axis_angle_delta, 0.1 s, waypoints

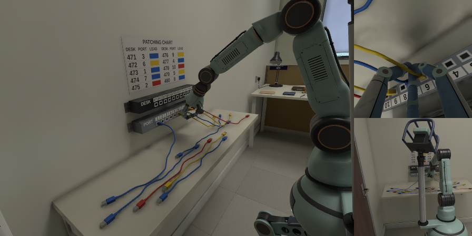R 539 7 115, 54 -3 -84, 78 40 49, 0, tips 0 -11 147, 5 0 142, -5 2 146. Base. Camera 43 728 413, 57 -75 -33, -80 -59 -6

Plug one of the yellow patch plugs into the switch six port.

position: 0.8 0.0 0.0; rotation: -0.08 0.45 0.89 0.7; gripper: 0.8; thumb: 0.0 0.3 0.0; index: -0.7 -0.1 -0.3; middle: -0.8 2.2 0.5
base: 0.0 0.0 0.0
